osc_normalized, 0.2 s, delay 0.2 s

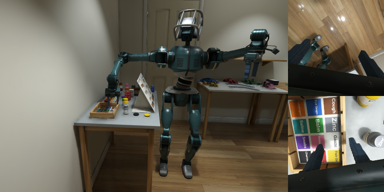R 295 -580 875, -26 -7 -96, -23 97 -1, 57. L 533 269 1161, 0 1 -100, 71 -71 0, 110. Base. Camera 1455 -254 1299, -95 -7 -29, -8 100 2

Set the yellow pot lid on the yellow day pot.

[0.121, 0.253, -0.010, -0.001, 0.032, 0.024, -0.04, 0.000, 0.000, 0.000, 0.000, 0.000, 0.000, -1.00, 0.000, 0.000, 0.000]
